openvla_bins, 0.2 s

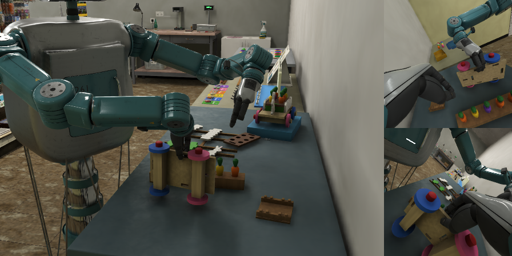R -27 75 1065, 2 86 51, 21 -50 84, 2, tips 18 42 122, 22 61 125, 6 57 124. L 121 -16 1119, -32 91 26, 5 -25 97, 0, tips 15 -40 124, 17 -51 125, 6 -44 67. Base. Camera 1403, 0 -95 -32

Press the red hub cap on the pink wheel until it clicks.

128 128 128 128 128 128 0 128 128 128 128 128 128 128 128 128 134 126 134 128 128 128 0 128 128 128 128 128 128 128 128 128 128 128 128
